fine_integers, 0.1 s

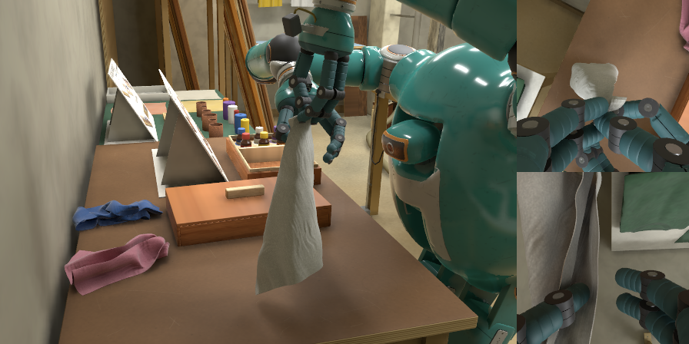R 431 189 268, 5 84 -53, -100 5 -2, 20, tips 0 -19 145, 12 18 146, -12 18 147. L 454 200 332, 21 0 -98, 36 -93 8, 0, tips 0 2 145, 12 -4 146, -12 -5 147. Base. Camera 716 874 502, -25 -90 -34, -96 27 0
43057,18888,26754,-15664,16336,8457,2008,0,-1913,14505,1152,1790,14633,-1151,1819,14704,45372,20013,33172,30256,5763,3229,0,0,197,14517,1152,-372,14604,-1151,-485,14681,0,0,0

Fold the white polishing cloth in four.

43045,18840,26105,-15665,16335,8457,2027,0,-1930,14506,1151,1778,14638,-1152,1857,14632,45368,20009,33177,30263,5738,3226,0,0,-2304,12884,1152,1520,13533,-1152,1602,13514,1,0,0
